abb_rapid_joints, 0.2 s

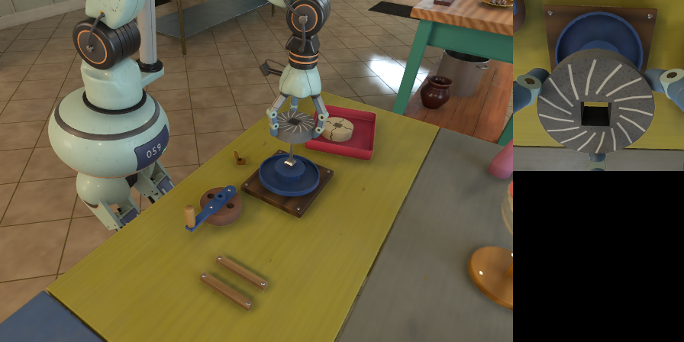R joints -5 19 102 -1 51 -48, 465 42 186, -1 0 -100, 59 80 -1, 91, tips 0 -56 147, 46 25 147, -45 25 147. Torso joints 269. Base. Camera 679 -655 638, -31 70 -64, 90 43 3
MoveAbsJ [-5.1,19.2,102.4,-1.0,50.7,-47.9], vmax, fine, tool0;
g_MoveTo 91.0;
Set_thumb [0.0,-56.4,146.8];
Set_index [46.4,25.0,146.6];
Set_middle [-45.2,24.6,146.7];
Set_torso [269.2];
Set_base [0.0,0.0,0.0];

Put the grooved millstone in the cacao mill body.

MoveAbsJ [-5.2,19.8,102.6,-1.0,49.9,-48.2], vmax, fine, tool0;
g_MoveTo 76.1;
Set_thumb [0.0,-30.3,143.7];
Set_index [11.4,4.2,136.6];
Set_middle [-11.8,5.5,137.2];
Set_base [-0.1,-0.1,0.0];
